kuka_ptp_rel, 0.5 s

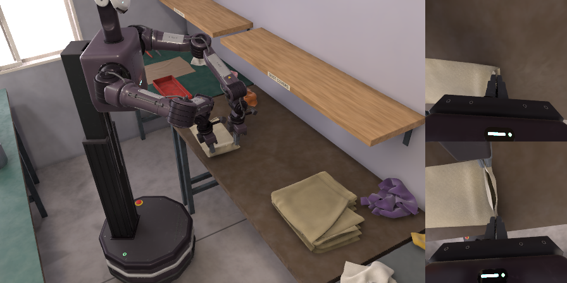R joints 83 26 -114 106 -55 -20 141, 412 -39 46, 15 14 -98, 42 -90 -6, 2. L joints 84 2 -116 59 -68 10 -5, 522 25 40, -7 4 -100, 42 -91 -6, 2. Torso joints 766. Base. Camera 565 -1499 1176, -8 80 -59, 100 5 -7

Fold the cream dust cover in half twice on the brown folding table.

R: PTP_REL {A1 0.65, A2 -9.97, A3 1.67, A4 -1.24, A5 -10.23, A6 -2.96, A7 10.64}
R: GRIP(5.0)
L: PTP_REL {A1 1.67, A2 12.23, A3 3.09, A4 15.04, A5 4.80, A6 -5.01, A7 1.45}
L: GRIP(5.2)
